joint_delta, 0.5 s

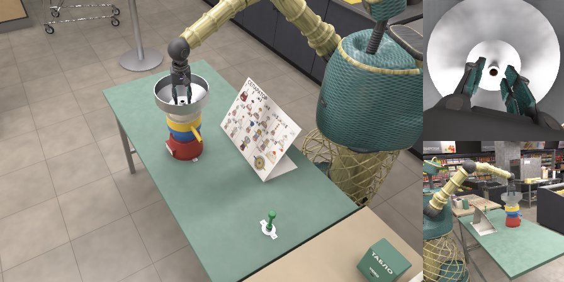R joints 136 4 31 74 -25 -69 123, 863 -18 312, 0 0 -100, 100 -5 0, 42. Torso joints 542. Base. Camera 939 1122 1192, -12 -69 -71, -98 17 0

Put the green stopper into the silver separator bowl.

R535496523424515393486500 B500500500
